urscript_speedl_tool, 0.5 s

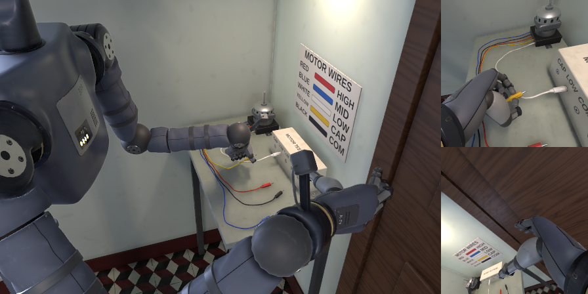R 193 397 471, 12 26 96, 99 1 -13, 96, tips 15 -12 123, 21 106 124, 4 106 125, -13 107 122, -28 104 102. L 85 793 1024, 43 90 8, 47 -14 -87, 2, tips 18 -34 106, 19 -57 108, 7 -44 68, -10 -41 60, -21 -41 54. Camera 841, -1 58 81, 100 2 0

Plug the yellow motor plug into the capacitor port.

speedl(in_tool([0.000, 0.000, 0.000, 0.00, 0.00, 0.00]), a=5) # right
rq_move(0) # right
set_thumb([0.000, 0.000, 0.000]) # right
set_index([0.000, 0.000, 0.000]) # right
set_middle([0.000, 0.000, 0.000]) # right
set_ring([0.000, 0.000, 0.000]) # right
set_little([0.000, 0.000, 0.000]) # right
speedl(in_tool([0.120, -0.067, 0.058, -0.44, -0.06, 0.20]), a=5) # left
rq_move(254) # left
set_thumb([0.002, -0.006, -0.002]) # left
set_index([0.001, 0.004, -0.001]) # left
set_middle([0.000, 0.000, -0.005]) # left
set_ring([-0.002, -0.002, -0.004]) # left
set_little([-0.001, -0.002, -0.004]) # left
